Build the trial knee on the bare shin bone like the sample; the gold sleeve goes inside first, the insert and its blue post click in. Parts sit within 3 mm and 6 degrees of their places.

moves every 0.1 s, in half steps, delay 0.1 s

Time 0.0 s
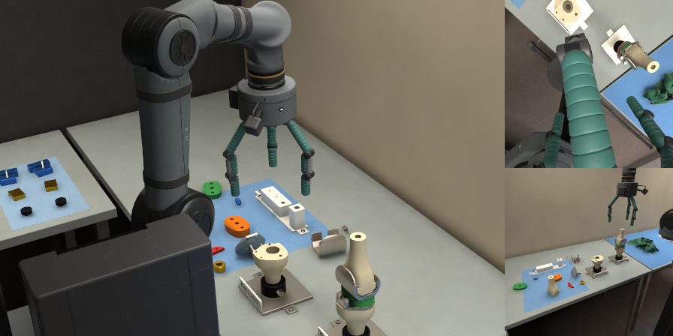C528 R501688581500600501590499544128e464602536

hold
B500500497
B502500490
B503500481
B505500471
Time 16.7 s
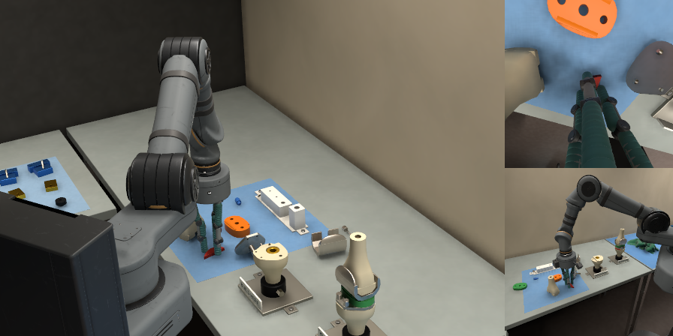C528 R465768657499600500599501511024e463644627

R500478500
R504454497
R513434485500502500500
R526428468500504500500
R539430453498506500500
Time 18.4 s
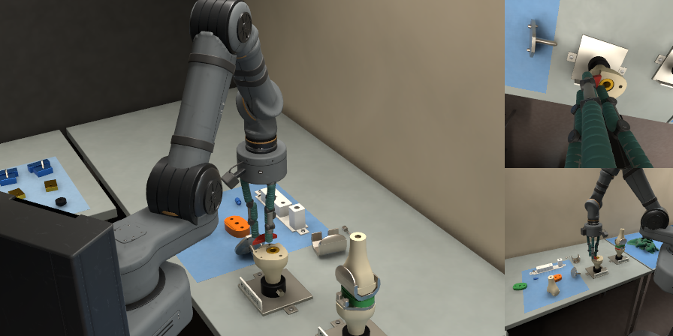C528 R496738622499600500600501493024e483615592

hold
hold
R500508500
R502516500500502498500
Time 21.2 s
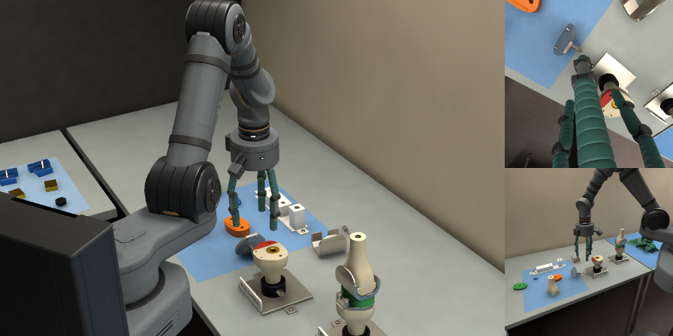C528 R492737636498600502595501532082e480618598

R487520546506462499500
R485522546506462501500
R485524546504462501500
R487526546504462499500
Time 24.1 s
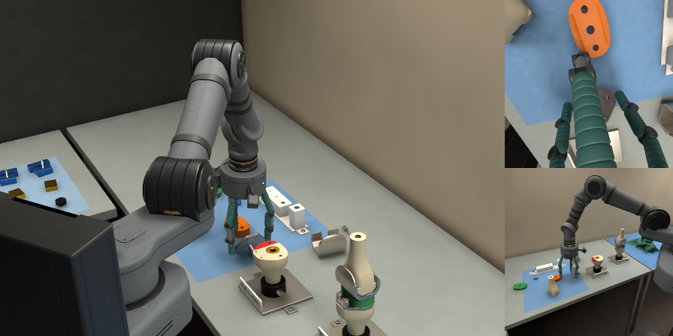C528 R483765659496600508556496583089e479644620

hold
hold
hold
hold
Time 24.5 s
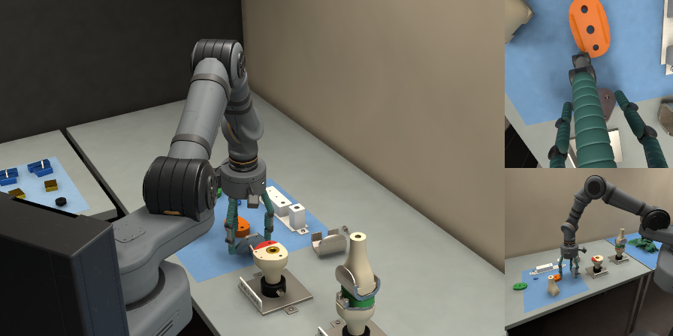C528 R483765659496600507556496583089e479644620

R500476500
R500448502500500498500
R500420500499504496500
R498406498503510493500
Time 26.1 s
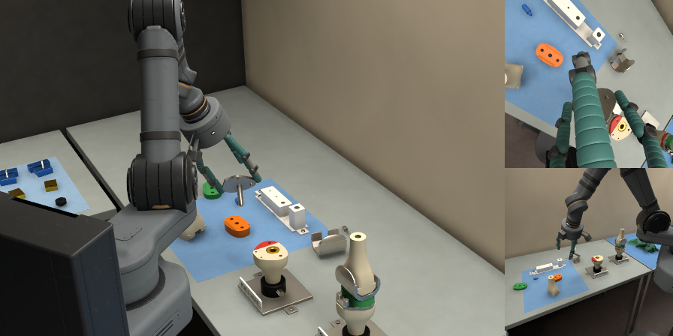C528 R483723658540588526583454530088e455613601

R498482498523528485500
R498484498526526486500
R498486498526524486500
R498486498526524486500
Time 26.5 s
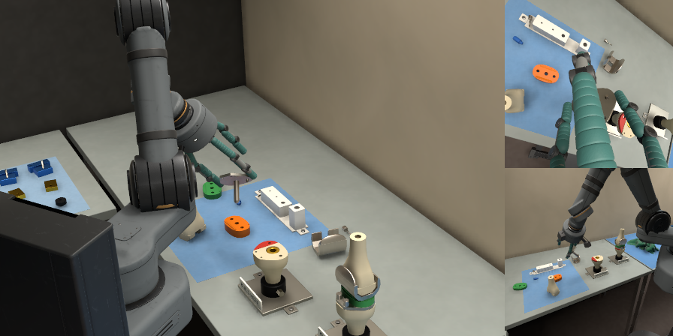C528 R482719658554578531581442504088e449614601

R498488500528524488500
R498490498528522488500
R497492496528520488500
R496494499530520488500
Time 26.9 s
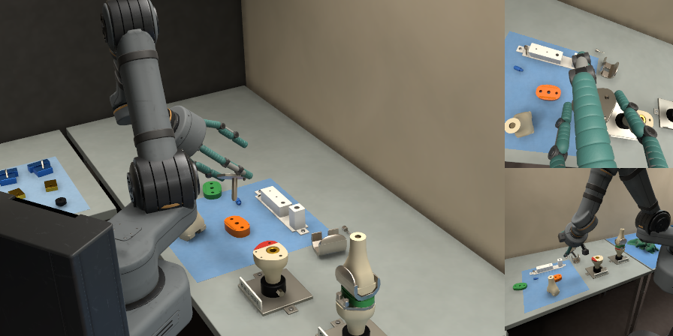C528 R482717658567565536574437478088e443617603

R496494499531520490500
R496496499531518490500
R497498496532516489500
R497500496534516489500
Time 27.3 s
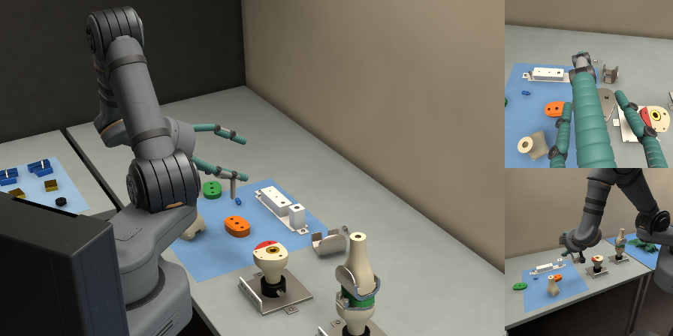C528 R481716658575553539566439456088e435622608

R497502496532514489500
R496506499531512490500
R498512498525508493500
R498516498519506494500
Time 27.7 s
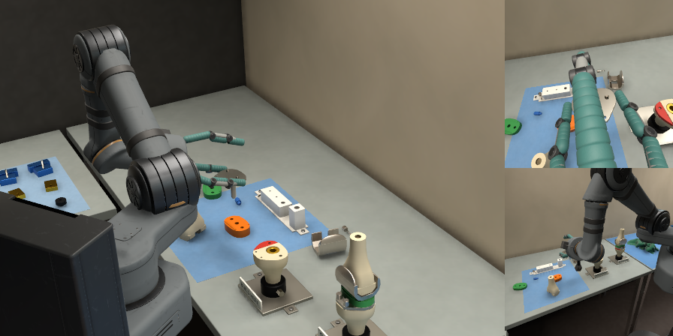C528 R480717657584535542555449434088e427633613

R500512498
hold
R502500498500500502500
hold
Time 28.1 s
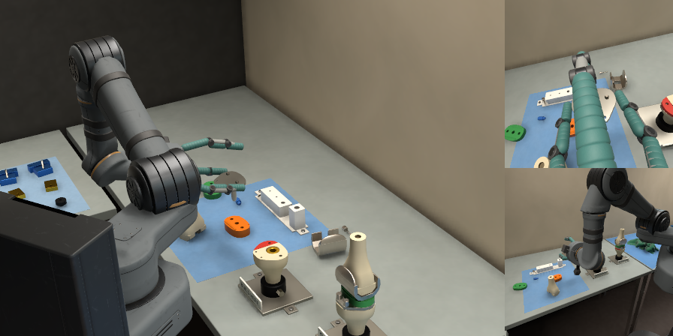C528 R480719657585531542552452430088e423638616

R500498500
B500499500
R500500500 B496493500
B488482500
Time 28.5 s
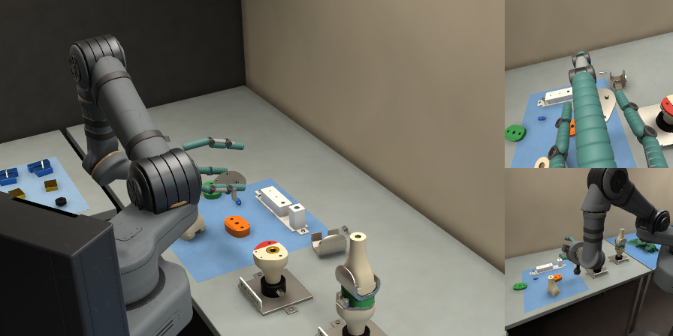C528 R480718657585531543553453429088e424638616

B480470500
B474460500
B469453501
B467450501
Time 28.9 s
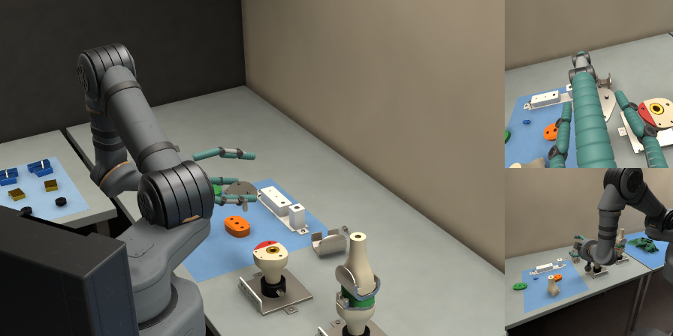C528 R488719642585531542552453429088e430638604

B468451500
B471457500
B477465500
B484476500
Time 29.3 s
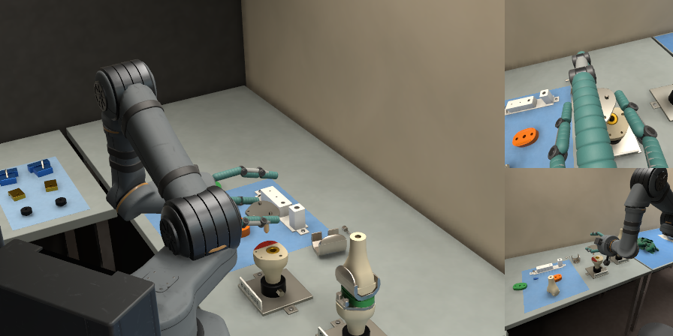C528 R498718620585531543553453429088e441638581

B492489500
hold
hold
hold
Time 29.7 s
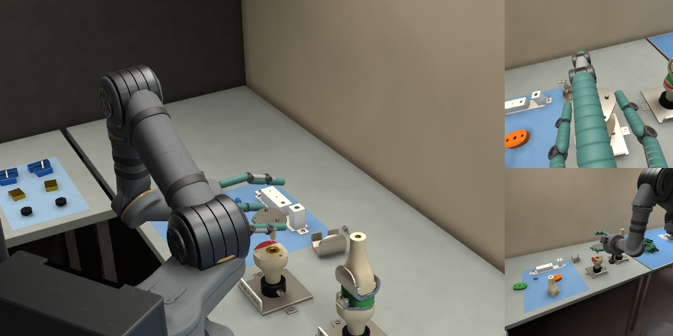C528 R500719615585531543553453430088e444638574

hold
hold
hold
hold
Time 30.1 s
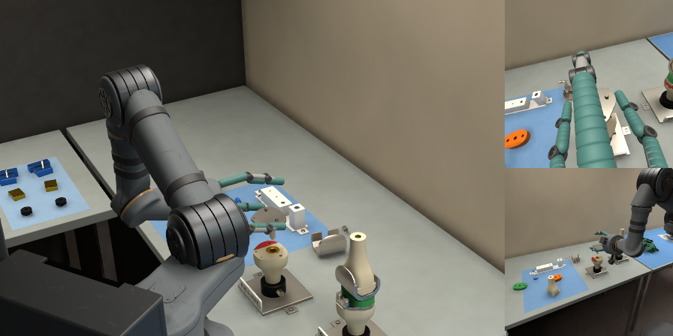C528 R500718615585531543553453429088e444638574

R500516498
R499532496502500500500
R500532498
R498524500
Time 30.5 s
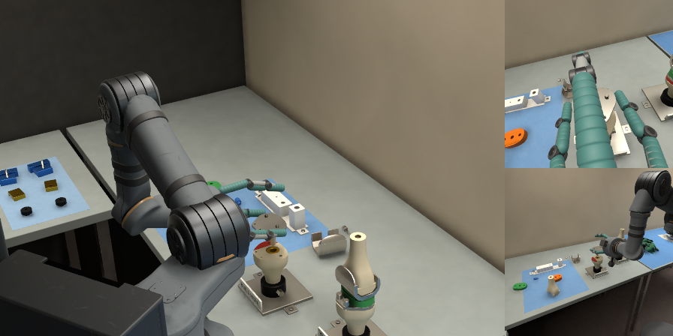C528 R500723615585530543552453429088e443642576

R498518500
R500516498
R500522500
R500530500
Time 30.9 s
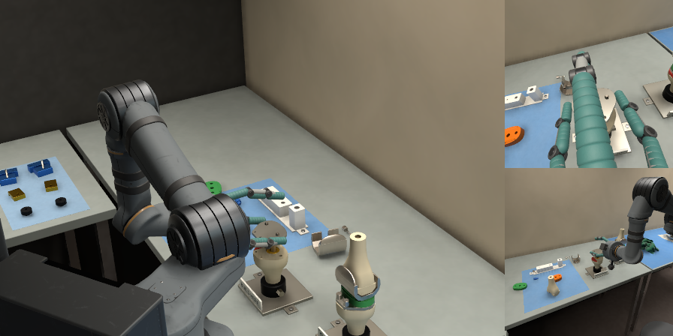C528 R500727615585530543553453429088e442646577

R500534500
R500534500
R500530498
R500524498
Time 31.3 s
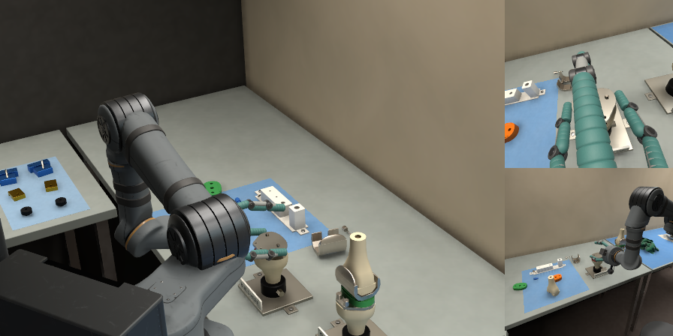C528 R500734615585530543552453429088e441653579

R500514500
R500506500500500500500
hold
hold
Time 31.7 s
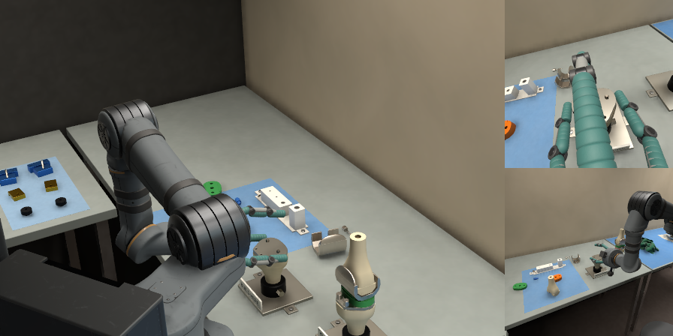C528 R500737615585530543553453429088e440656580

hold
hold
R500498500
R498498500
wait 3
R500498500500500500510
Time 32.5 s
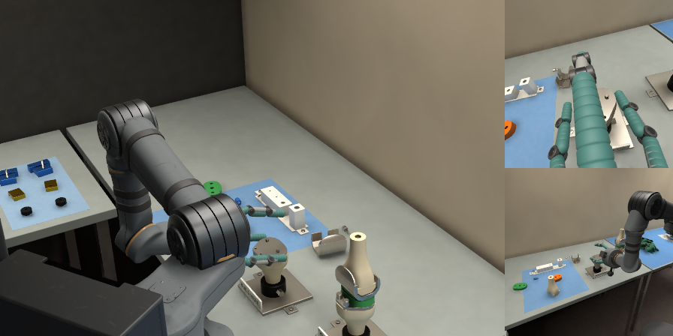C528 R500737615585530543552453429088e440656580

hold
hold
hold
hold
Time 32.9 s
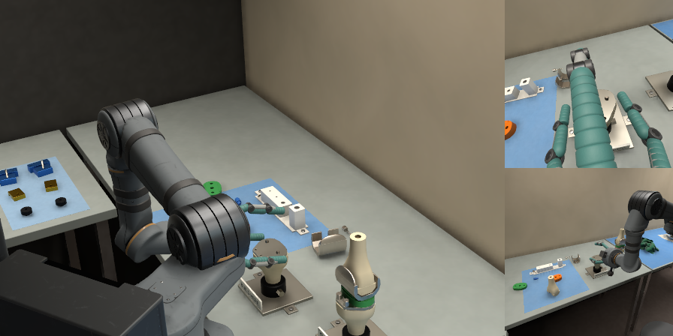C528 R500737615585530543552453429099e440656580

hold
R484486493
R472470485
R473450487
R486436493
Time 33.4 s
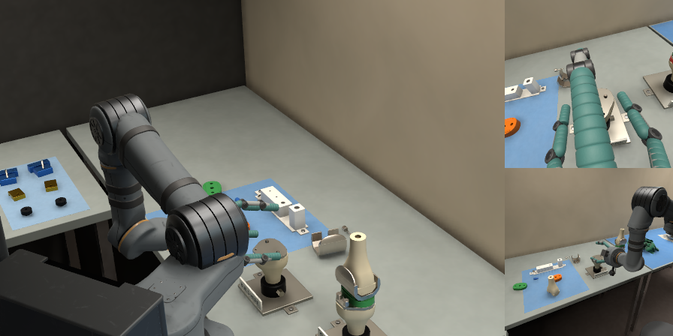C528 R496732613585530543553453429099e437653578

R498438498
R500448500
R500470500
R500490500
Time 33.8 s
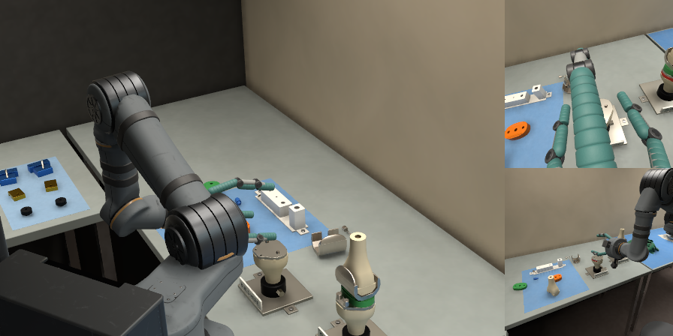C528 R495721612585531543553453429099e439640573

hold
hold
hold
B501501500
B504505500
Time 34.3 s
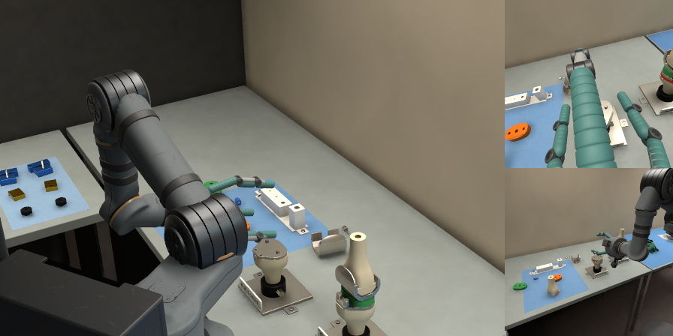C528 R496720612585530543553453429099e439640573

B508512500
B514522500
B520531500
B526538500
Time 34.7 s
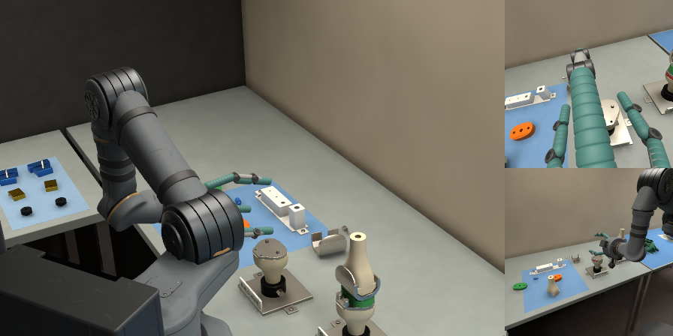C528 R493720617585530543553454429099e436640578

B530544500
B532549500
B535553499
B537556499
